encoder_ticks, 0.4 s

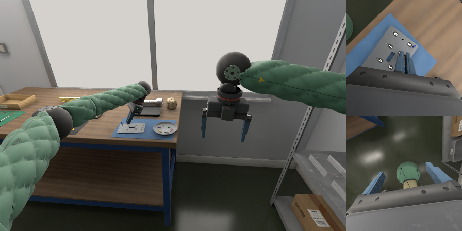R joints 96 36 -81 118 -81 99 -98, 640 -50 229, 0 0 -100, 0 -100 0, 110. L joints 84 32 -88 52 70 -111 146, 976 443 34, -31 40 -86, 79 62 0, 4. Torso joints 614. Camera 157 18 549, 86 17 -48, 19 -98 0
3135,2461,1128,3388,1130,3173,938,110,3004,2408,1049,2635,2842,786,3704,4,614

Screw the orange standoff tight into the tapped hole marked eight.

3136,2461,1128,3388,1130,3173,938,110,3010,2444,1028,2728,2795,837,3568,0,614
